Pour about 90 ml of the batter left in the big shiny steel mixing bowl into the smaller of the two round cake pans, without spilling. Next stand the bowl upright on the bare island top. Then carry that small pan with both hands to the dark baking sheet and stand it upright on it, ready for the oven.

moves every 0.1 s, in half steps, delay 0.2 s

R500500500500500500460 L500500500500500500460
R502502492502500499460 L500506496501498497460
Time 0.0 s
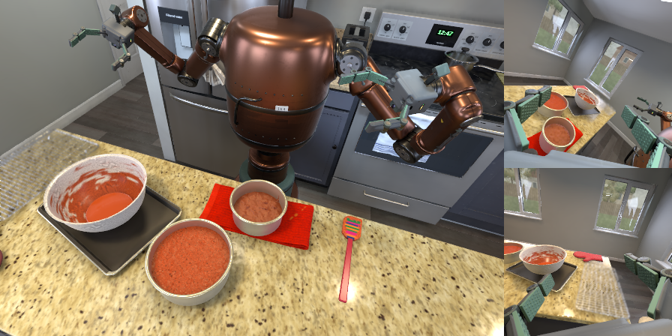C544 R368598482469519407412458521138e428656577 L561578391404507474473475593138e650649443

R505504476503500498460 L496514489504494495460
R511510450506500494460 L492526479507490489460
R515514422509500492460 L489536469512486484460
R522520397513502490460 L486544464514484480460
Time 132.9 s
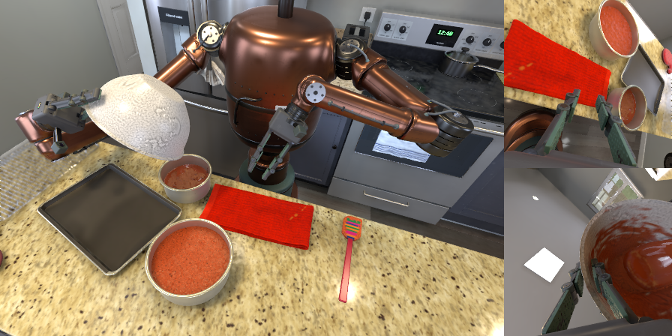C544 R417582385584452475554573541018e398643476 L511641399453582468412459524037e625599395

R471536482516500475500
R478530485513500479500
R483526487512500481500
R489518493
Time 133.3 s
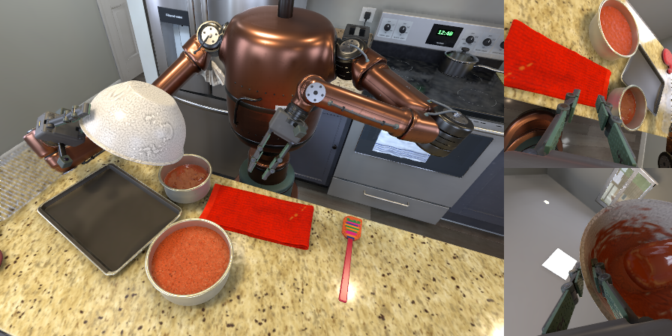C544 R412588382577444471563562546018e401647476 L511641399453582468412459524037e625599395

R493512495507500492500
R497502499
R503494501502500496500
R507484505498500501500
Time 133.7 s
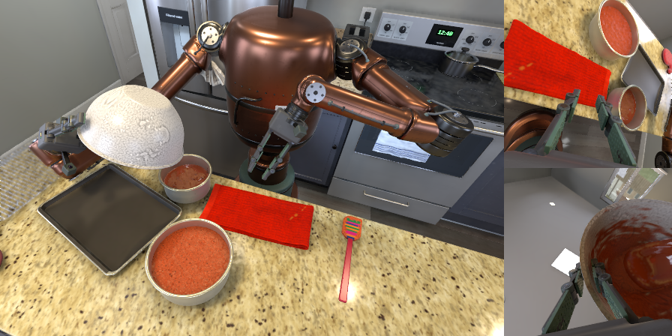C544 R409592380574440468567557548018e402648477 L511641399453582468412459524037e625599395

R514476508497500506500
R519468512494500510500
R524464514492500514500
R529460518490500515500
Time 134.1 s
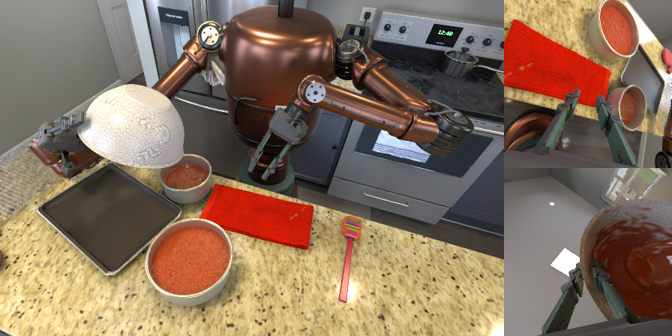C544 R411590381576442470565560547018e401647477 L511641399453582468412459524037e625599395

R533456520489498518500
R536454523488500519500
R539454524487500521500
R540456525487500521500
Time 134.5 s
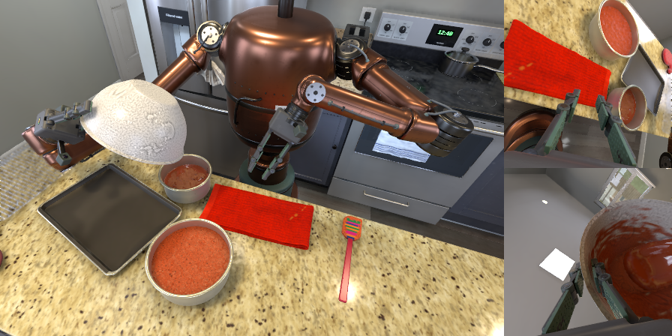C544 R415584384582449473558570543018e398643477 L511641399453582468412459524037e625599395

R540460525487500521500
R540462525488498519500
R538468522488498516500
R533472520492498514500
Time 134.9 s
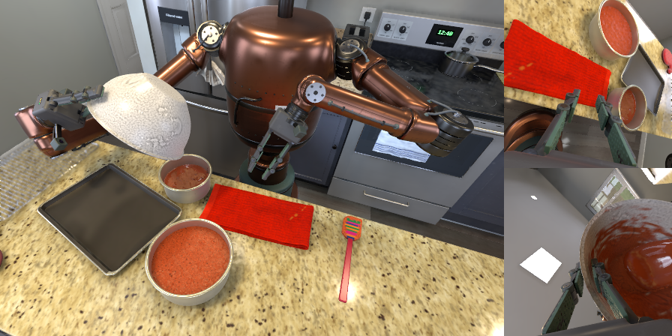C544 R422577388588459477547581536018e395639477 L511641399453582468412459524037e625599395

R528478516494500510500
R520484514495500507500
R513488511498500504500
R508492507
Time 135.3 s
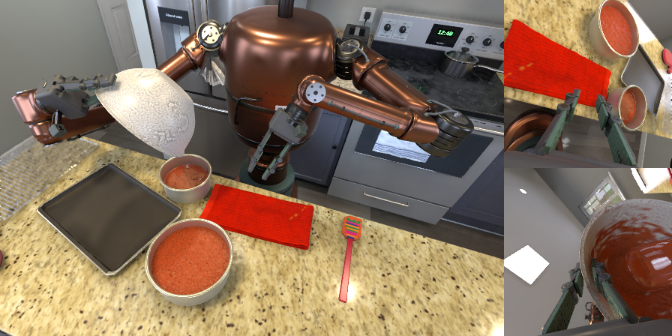C544 R427573391592466480539587531018e393636477 L511641399453582468412459524037e625599395

hold
hold
R500498500501500497500
hold
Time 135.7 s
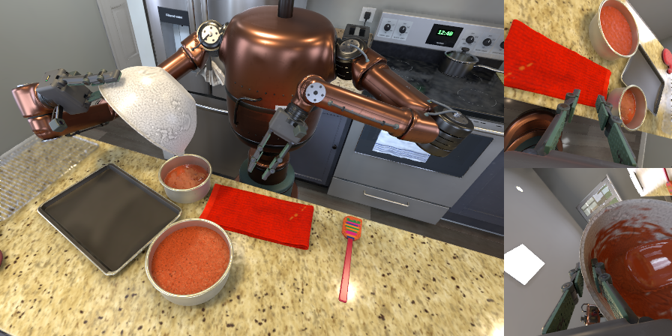C544 R428572392593468480537588530018e393635477 L511641399453582468412459524037e625599395

hold
hold
hold
hold
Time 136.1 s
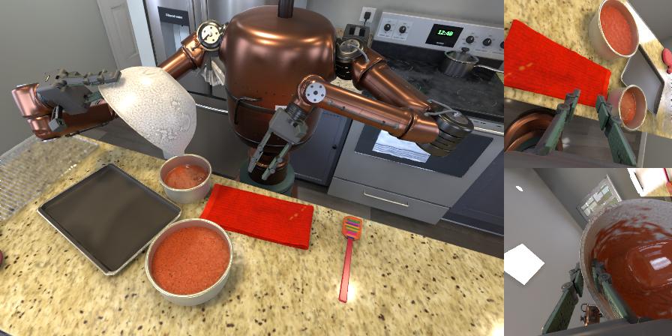C544 R428572392593468481537588530018e393635477 L511641399453582468412459524037e625599395

hold
hold
hold
R500498500502500496500
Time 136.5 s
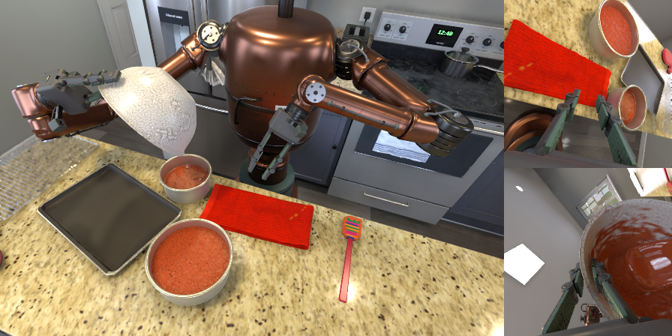C544 R428572392593468480537588530018e393635477 L511641399453582468412459524037e625599395

R496500498504500495500
R489504493507500492500
R482510489509500488500
R476516486511500482500
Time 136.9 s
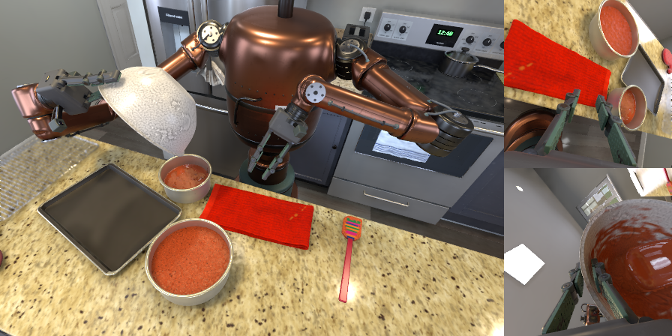C544 R428572391593468480537588530018e393635477 L511641399453582468412459524037e625599395

R471520482511500480500
R466526478514502476500
R464530477516502475500
R461536476517502474500e520532498
